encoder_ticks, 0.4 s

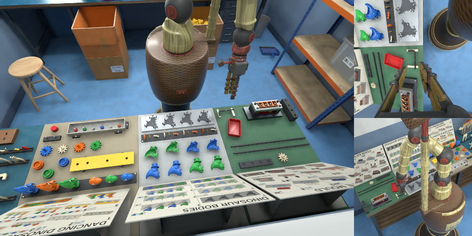R joints -49 0 41 126 -72 11 30, 310 242 134, 25 0 -97, -97 0 -25, 40. Torso joints 280. Base. Camera 877 -134 800, -56 10 -83, 14 99 2
1493,2052,2510,3477,1228,2175,2385,40,280,0,0,2048

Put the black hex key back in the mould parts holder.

done
